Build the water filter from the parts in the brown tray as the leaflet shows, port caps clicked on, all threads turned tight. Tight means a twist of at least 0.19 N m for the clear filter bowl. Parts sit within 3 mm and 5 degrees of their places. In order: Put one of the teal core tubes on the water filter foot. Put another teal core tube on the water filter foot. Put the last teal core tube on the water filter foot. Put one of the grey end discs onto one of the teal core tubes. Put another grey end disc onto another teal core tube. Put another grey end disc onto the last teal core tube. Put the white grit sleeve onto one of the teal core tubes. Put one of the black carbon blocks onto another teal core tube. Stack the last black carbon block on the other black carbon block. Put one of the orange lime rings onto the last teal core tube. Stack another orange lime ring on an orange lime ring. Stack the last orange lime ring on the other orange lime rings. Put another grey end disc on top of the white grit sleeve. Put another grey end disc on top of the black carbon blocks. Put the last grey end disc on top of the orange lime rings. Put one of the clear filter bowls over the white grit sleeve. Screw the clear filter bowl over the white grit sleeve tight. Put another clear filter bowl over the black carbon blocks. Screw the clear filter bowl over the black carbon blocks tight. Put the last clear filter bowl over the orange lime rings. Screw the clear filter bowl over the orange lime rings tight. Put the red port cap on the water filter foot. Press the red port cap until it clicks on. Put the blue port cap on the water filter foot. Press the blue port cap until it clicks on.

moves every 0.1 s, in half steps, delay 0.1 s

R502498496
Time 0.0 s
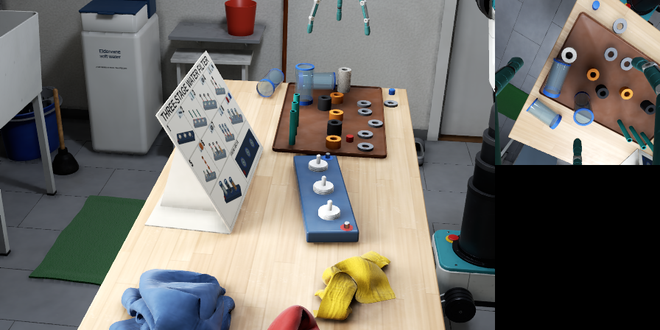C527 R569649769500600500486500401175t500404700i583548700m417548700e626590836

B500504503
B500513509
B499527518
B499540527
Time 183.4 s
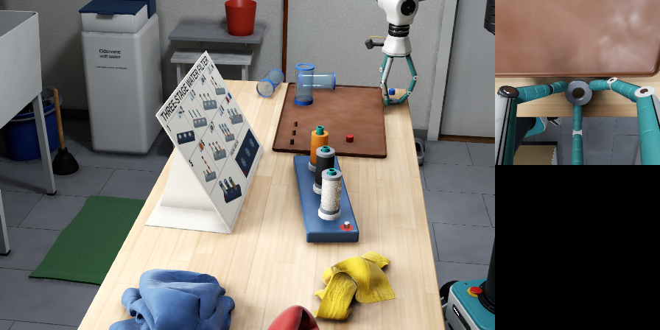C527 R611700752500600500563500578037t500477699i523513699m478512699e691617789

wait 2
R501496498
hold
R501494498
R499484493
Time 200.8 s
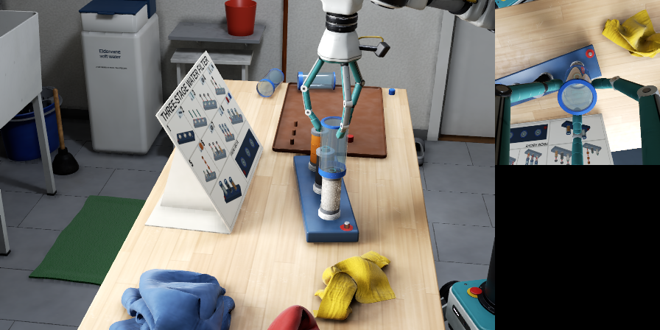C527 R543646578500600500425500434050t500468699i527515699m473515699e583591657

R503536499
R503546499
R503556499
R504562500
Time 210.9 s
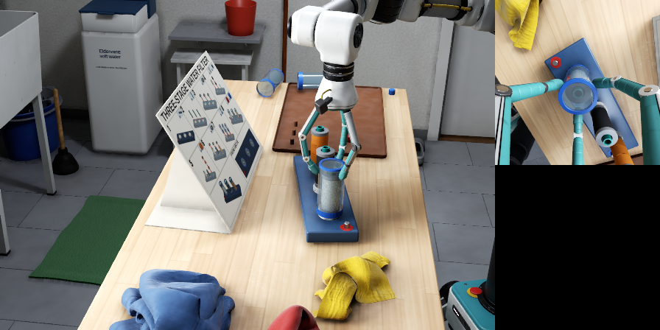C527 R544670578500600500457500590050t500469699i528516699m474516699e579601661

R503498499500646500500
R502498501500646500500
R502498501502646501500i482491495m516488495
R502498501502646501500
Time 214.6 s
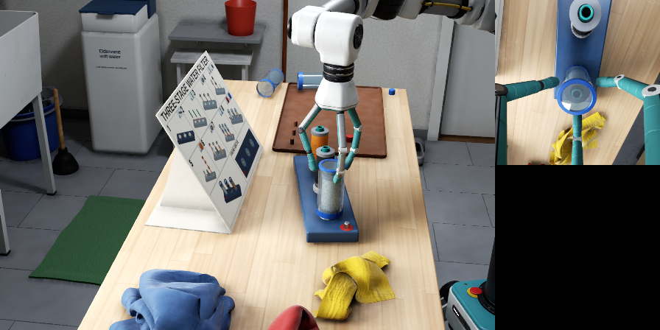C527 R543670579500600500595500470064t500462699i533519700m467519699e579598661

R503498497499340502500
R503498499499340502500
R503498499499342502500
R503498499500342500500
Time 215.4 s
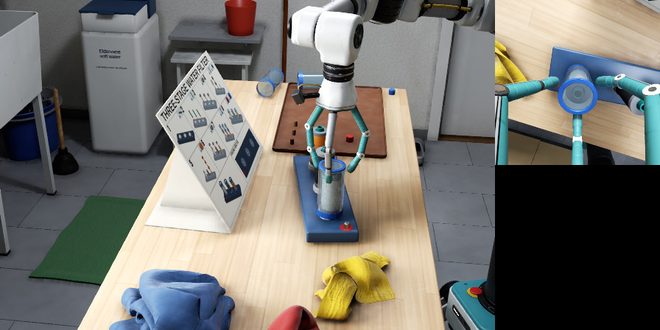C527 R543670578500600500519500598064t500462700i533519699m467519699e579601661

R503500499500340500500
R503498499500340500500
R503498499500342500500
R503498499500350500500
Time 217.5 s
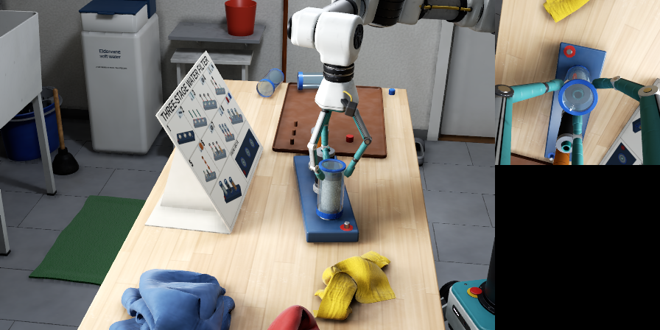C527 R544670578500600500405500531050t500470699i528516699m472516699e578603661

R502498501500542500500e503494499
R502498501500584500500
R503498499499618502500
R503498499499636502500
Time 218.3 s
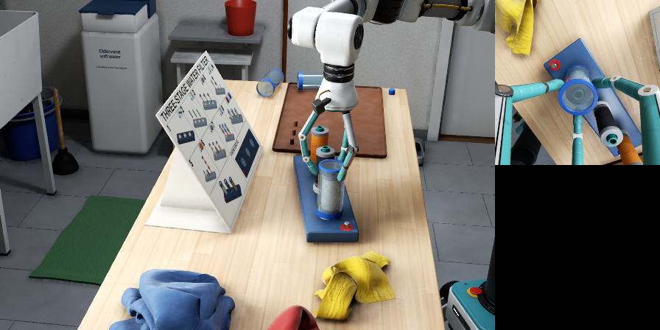C527 R543670578500600500464500593050t500470699i528515699m473516699e579601661

R502498501500646500500
R504498500500646500500
R504498500500646500500
R504498500500646500500
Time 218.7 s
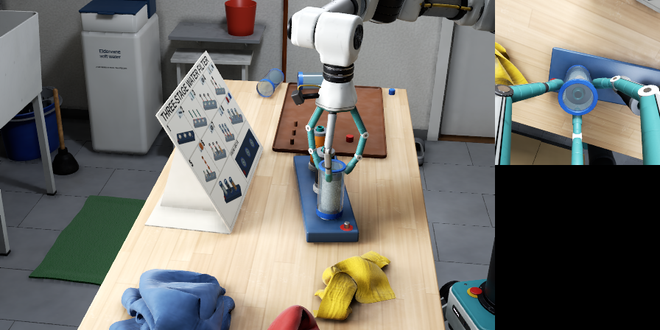C527 R543670578500600500540500592050t500470699i528516699m472515699e579600661

R504498500500646500500
R504498500500646500500
R504498500500646500500
R504498500500646500500
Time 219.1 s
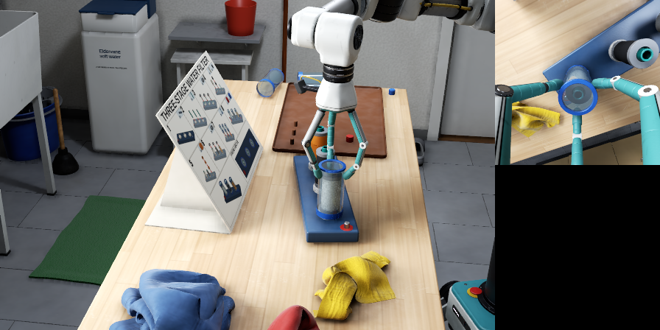C527 R543670578500600500592500538050t500470699i527516699m472515699e579600661

R504498500500646500500
R505498498500646500500
R505498498500646500500e505490494
R505498498500646500500
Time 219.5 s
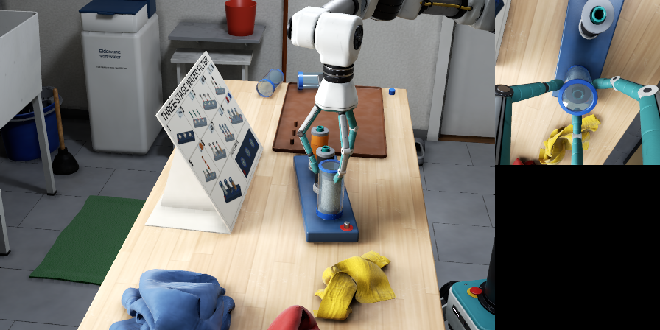C527 R543671579500600500593500463050t500470699i527516699m472515699e579599661

R505498498500646500500
R505498498500646500500
R503498497500646500500
R503498497500640500500
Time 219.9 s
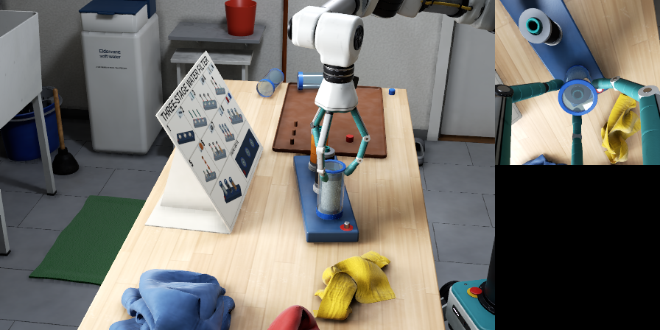C527 R543671579500600500550500413050t500470699i527516699m472515699e580597661

R503498497500604500500
R503498497500562500500
hold
hold
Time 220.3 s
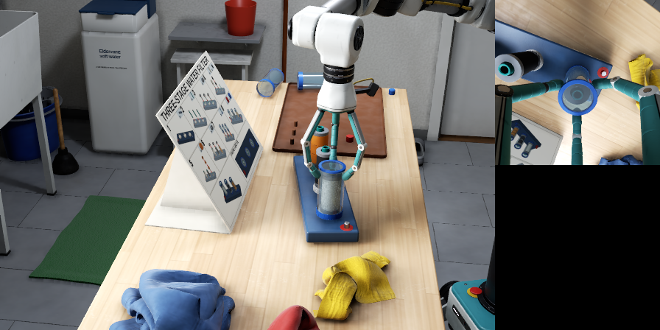C527 R543671579500600500482500402050t500470699i527516699m472515699e580596660

hold
Rt500514497i483491495m518490495
Rt500511498i487493497m514493497
R503498499500498500500t500504499i496498499m505498499
R503498499500496500500t500499500i500501500m499500500
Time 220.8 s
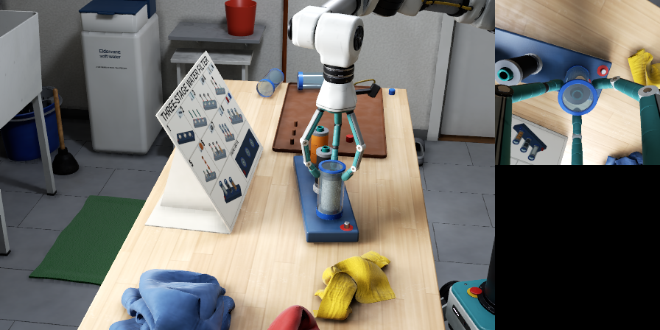C527 R543671579500600500477500403050t500469699i527516699m472515699e580596660

R503498499500494500500t500499500i501501500m499500500
R503498499500486500500t500499500i502501500m499501500
R503498499500452500500t500498500i502501500m499501500
R503500499500412500500t500495500i504502500m496503500
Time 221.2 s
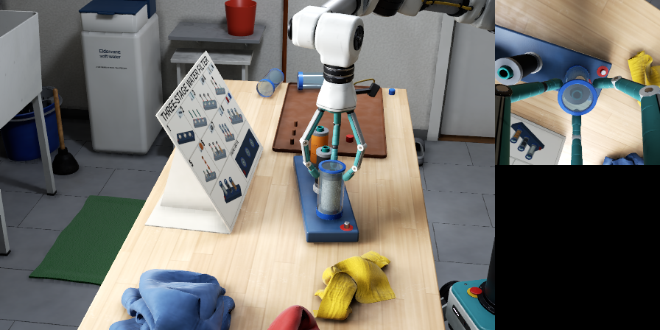C527 R543671578500600500480500402054t500467699i529517699m469516700e580596660

R503500499500376500500t500495500m497503500
R502500501500356500500
R502498501500346500500m500501500
R503498499500342500500
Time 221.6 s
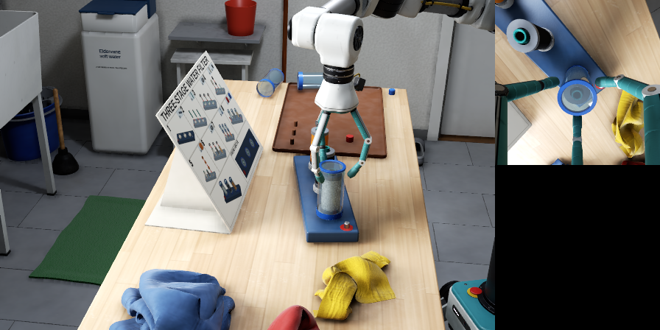C527 R543671578500600500542500409063t500462699i532519699m466519699e580597661

R503498499500340500500
R503498499500340500500
R503498499500340500500
R503498499500340500500
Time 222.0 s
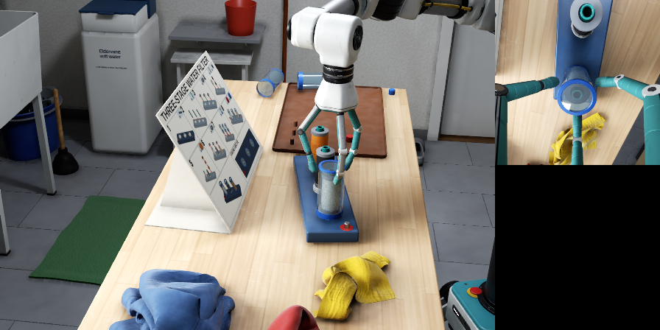C527 R543671579501600500592499461063t500462699i532519699m467519699e579599661

R503498499500340500500
R503498499500340500500
R503498499499340502500
R503498497499340502500
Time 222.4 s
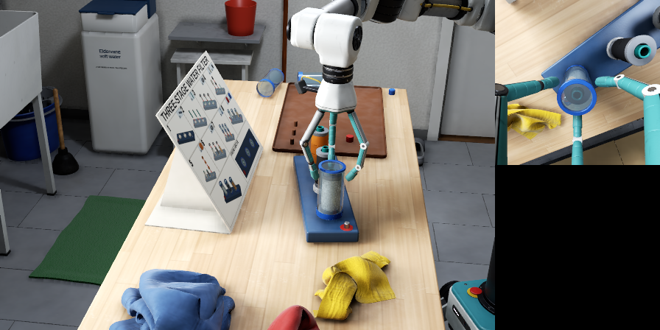C527 R543671579501600500585499552063t500462699i532519699m467519699e579600661

R503498499499340502500
R503498499500340500500
R503498499500340500500
R503498499500340500500
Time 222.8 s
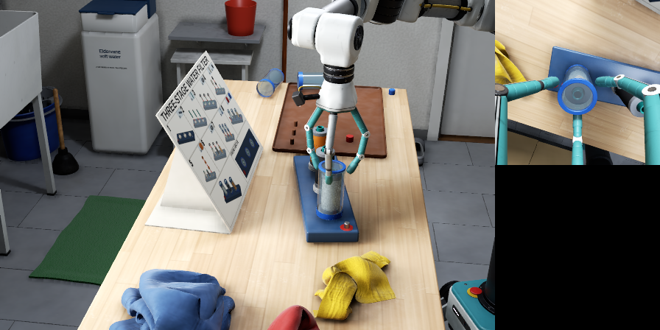C527 R543671578500600500528500596063t500462699i532519699m467519699e579601661

R503498499500340500500
R503498499500340500500
R503498499500340500500
R503498499500348500500
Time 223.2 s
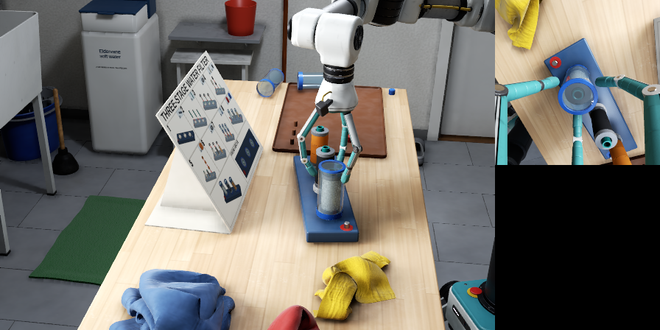C527 R543671578500600500438500578063t500462699i532519699m467519699e578602661

R503498499500388500500
R503498499500434500500
hold
hold
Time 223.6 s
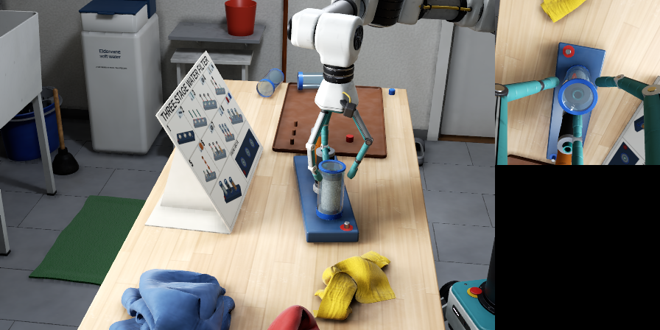C527 R543671579500600500405500532063t500462699i532519699m467519699e578603661

hold
hold
Rt500502500i498499500m502499500
Rt500505500i496498500m504498500
Rm504498500
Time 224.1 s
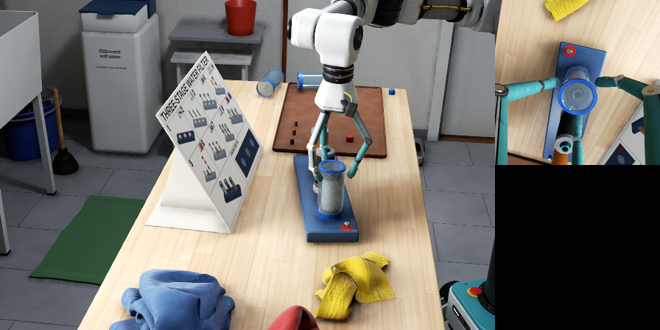C527 R543671579500600500405500530061t500463699i532518699m468519699e578603661

Rt500505500i496498500m504497500
Rt500505500i496498500m504497500
Rt500500501i501500500m504497500
Rt500503499i497498499m504498499
Rt500511497i487492497m513493496
Rt500518495i477487494m521488493
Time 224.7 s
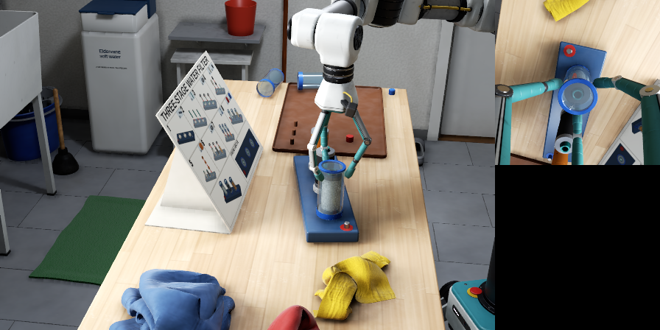C527 R543671579500600500405500530051t500468699i529517699m473516699e578603661

Rt500520494i474485492m524486492
R503498499499506502500t500519495m524486492
R503498499499542502500
R503498499500582500500e503494495
R503498499500616500500
R503498499500634500500
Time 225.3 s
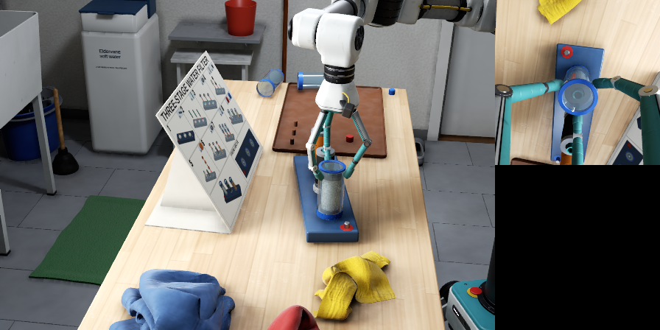C527 R543671579500600500411500545049t500470699i528516699m473515699e578603661

R503498499500640500500
R503498499500642500500
R502498501500642500500
R502498501500644500500
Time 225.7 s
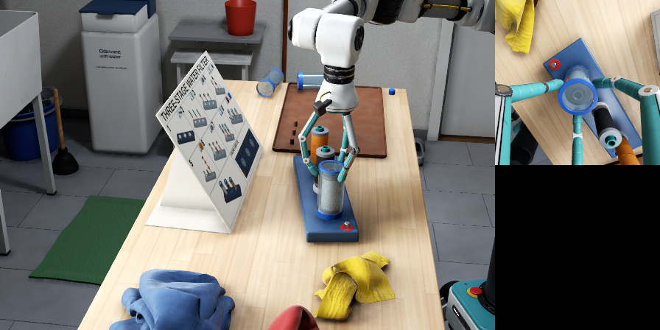C527 R543671578500600500461500592049t500470699i528516699m473515699e578601661

R502498501500644500500
R502498501500644500500
R502498501500644500500
R502498501500644500500i475487492
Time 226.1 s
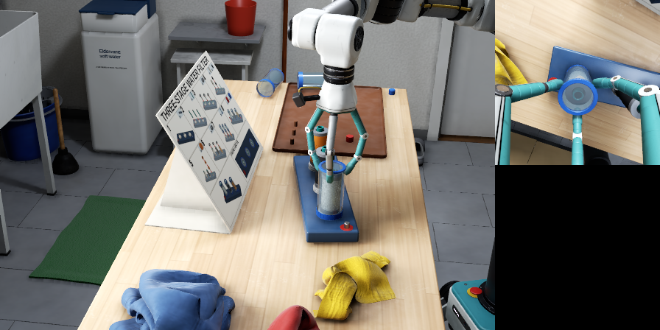C527 R543671578500600500535500594049t500469699i528516699m473515699e579601661

R502498501500644500500
R504498502500642500500
R504498502500642500500
R504498500500644500500
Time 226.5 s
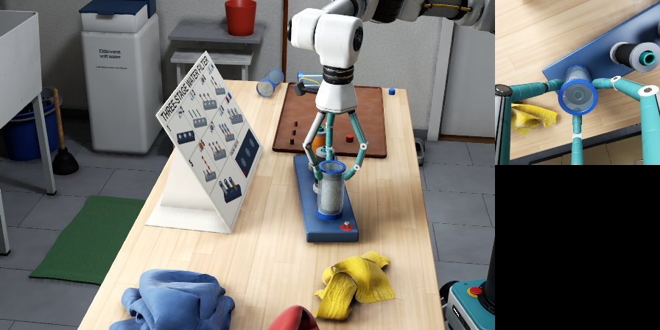C527 R543671578500600500590500544049t500470699i527516699m473515699e579600661

R504498500500644500500
R504498500500644500500
R504498500500644500500e503492493
R504498500500638500500
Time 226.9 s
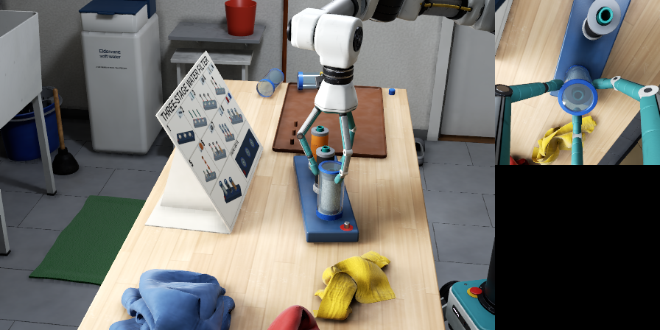C527 R543671578500600500598500479049t500470699i527516699m473515699e579599661

R504498500500616500500
R504498500500588500500
R504498500501566498500
R504498500501554498500i474489493
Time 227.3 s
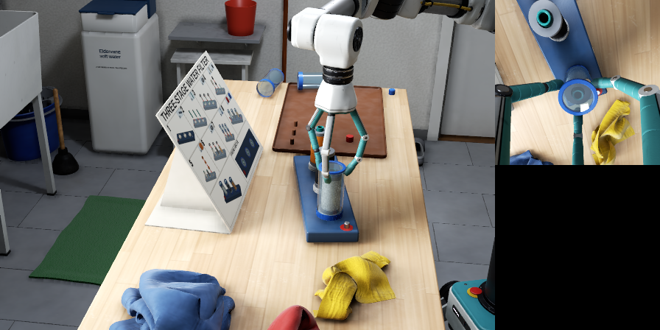C527 R543671578500600500562500422049t500470699i528515699m474516699e579598661

R506498501500550500500
R506498501500546500500i472491493m521483493
R506498501500536500500
Rt500518496i471492492m520481493
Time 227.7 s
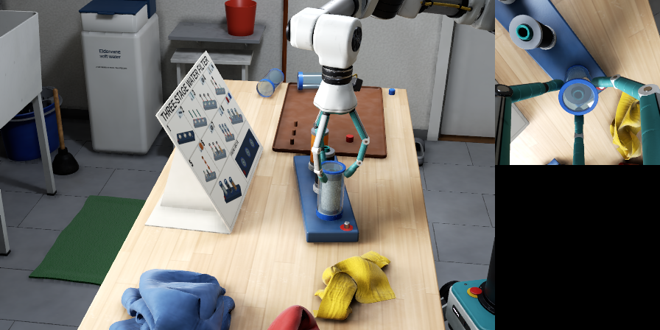C527 R543671578500600500537500407050t500470698i529514699m475517699e579597661

Ri470493492m518479493
Ri469494492m516478493
hold
Ri468495492m516476493
